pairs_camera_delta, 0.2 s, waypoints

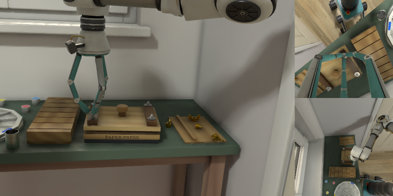R -143 28 856, -6 95 30, -54 -28 79, 10, tips 0 -10 199, 11 6 200, -11 6 200. Base. Camera 380, 5 -95 -30

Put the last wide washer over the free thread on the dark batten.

position x=+0 y=+8 z=+3 grip=-10 thumb thumb_x=+0 thumb_y=+6 thumb_z=-1 index index_x=-7 index_y=-5 index_z=-3 middle middle_x=+8 middle_y=-5 middle_z=-3 | base forward=+0 left=+0 turn_left=+0.0
